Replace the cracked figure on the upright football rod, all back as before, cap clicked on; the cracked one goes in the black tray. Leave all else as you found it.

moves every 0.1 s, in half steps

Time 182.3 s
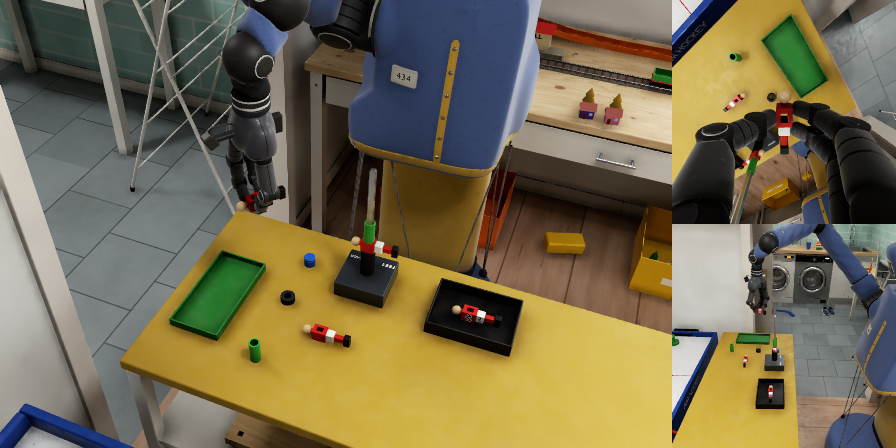C542 R471699488499600500455500589015t500481676i515518678m485518678e430599592

R561438510500536500500e547462507
R564440512500536500500e538472502
R564444512500536500500e547466507
R566446511500536500500i500496498m500497499e551464507
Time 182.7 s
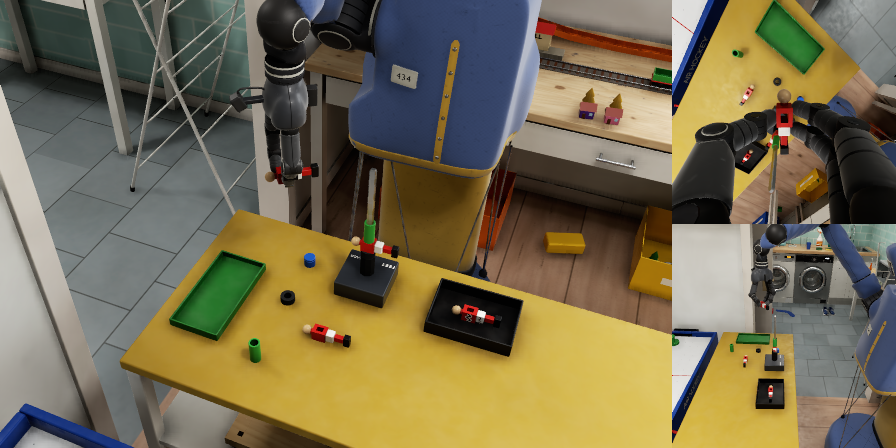C542 R484686491499600500482500598015t500481676i515518678m485518678e441590594

R572446513500536500500e544474501
R576448512500536500500t500504499e553468507
R582452514500534500500t500505499m500496499e555468506
R590456517500534500500t500506498i500495498e544480496
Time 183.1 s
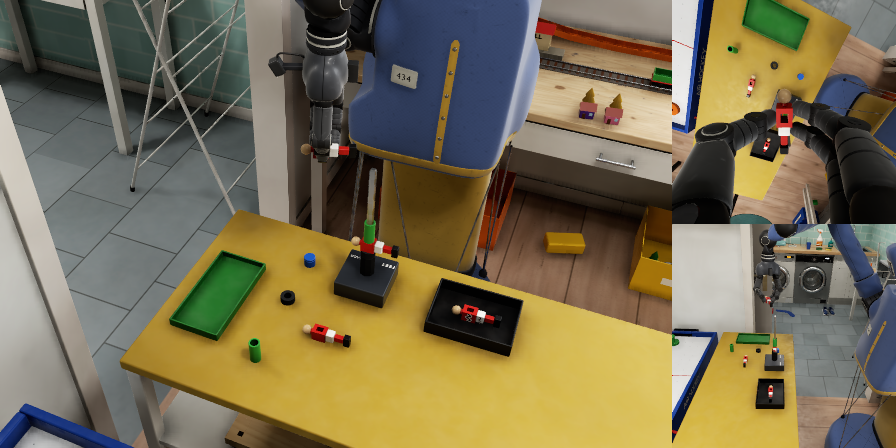C542 R500675493499600500509500600015t500480677i515518678m485518678e453582596

R594468516500534498500i500495499e537492486
R592484515500530498500t500505498e541486492
R582504514500526500500i500496499e535490490
R564524512500520500500m500497499e508508477
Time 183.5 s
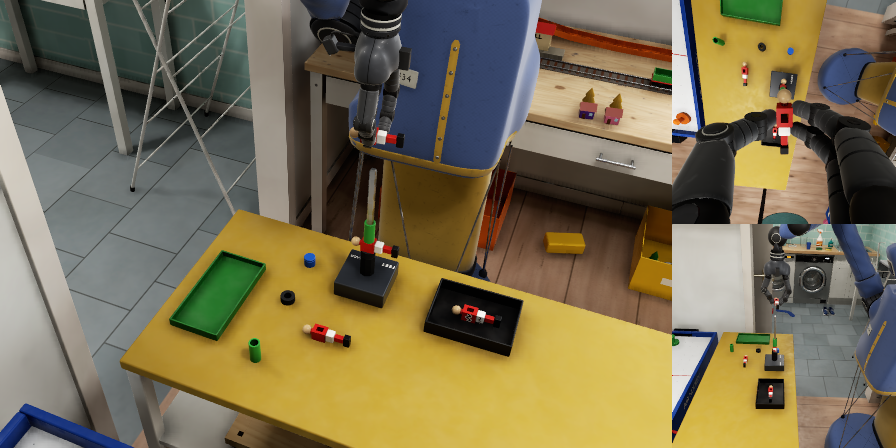C542 R520672497499600500532500595015t500481677i515518678m485518678e463579595

R541540506500514498500t500504499e487522469
R518542502500510498500
R506530503500506498500t500503499
R506512503i500497499m500498499
